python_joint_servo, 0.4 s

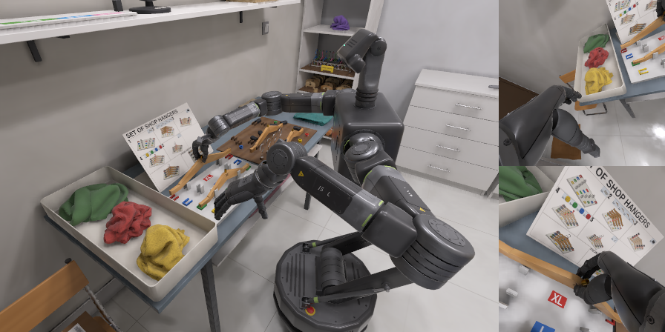R joints 85 18 -88 72 44 -80 82, 645 -105 119, 1 -2 -100, 91 -40 1, 9, tips 15 35 124, 24 59 125, 6 59 125, -10 42 56, -22 41 51. L joints 65 101 -41 131 87 -71 36, 356 382 294, 0 0 -100, -100 0 0, 96, tips 15 12 123, 21 -106 124, 4 -106 125, -13 -107 122, -28 -104 102. Torso joints 250. Base. Camera 250 896 806, 14 -81 -57, -99 -17 0
right.servo_j([1.480, 0.315, -1.527, 1.248, 0.766, -1.398, 1.426])
right.gripper.move(0.009)
right.move_thumb(0.015, 0.035, 0.124)
right.move_index(0.024, 0.059, 0.125)
right.move_middle(0.006, 0.059, 0.125)
right.move_ring(-0.010, 0.042, 0.056)
right.move_little(-0.022, 0.041, 0.051)
left.servo_j([1.135, 1.762, -0.710, 2.291, 1.514, -1.237, 0.628])
left.gripper.move(0.096)
left.move_thumb(0.015, 0.012, 0.123)
left.move_index(0.021, -0.106, 0.124)
left.move_middle(0.004, -0.106, 0.125)
left.move_ring(-0.013, -0.107, 0.122)
left.move_little(-0.028, -0.104, 0.102)
torso.move(0.250)
base.move(0.000, 0.000, 0.000)

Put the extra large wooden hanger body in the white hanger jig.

right.servo_j([1.463, 0.311, -1.531, 1.241, 0.752, -1.385, 1.433])
right.gripper.move(0.000)
right.move_thumb(0.017, 0.054, 0.117)
right.move_index(0.022, 0.049, 0.122)
right.move_middle(0.006, 0.051, 0.121)
right.move_ring(-0.011, 0.043, 0.056)
right.move_little(-0.021, 0.041, 0.052)
